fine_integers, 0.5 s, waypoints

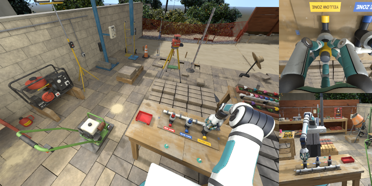R 693 -185 130, 0 0 -100, 82 58 0, 23, tips 0 -20 146, 19 -6 146, 11 16 145, -11 16 146, -18 -6 146. Base. Camera 21 218 982, 67 28 -69, 39 -92 0
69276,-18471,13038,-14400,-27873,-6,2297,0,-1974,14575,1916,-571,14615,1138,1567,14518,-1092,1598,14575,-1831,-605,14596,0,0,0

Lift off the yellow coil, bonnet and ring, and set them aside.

66707,-21136,16311,-14395,-27878,-6,797,0,-62,13444,-907,254,12685,-482,-549,12795,410,-687,12783,869,311,12762,-10,-5,0
